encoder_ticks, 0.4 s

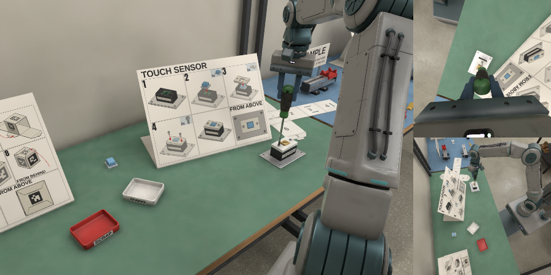R joints 75 31 27 83 -15 70 -153, 366 -460 226, 0 0 -100, 96 29 0, 31. Torso joints 460. Base. Camera 29 374 636, 50 -67 -54, -79 -61 2
2898,2400,2358,2996,1883,2841,313,31,460,0,0,2048

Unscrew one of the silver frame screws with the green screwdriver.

2931,2406,2407,3006,1852,2832,92,26,459,0,0,2048
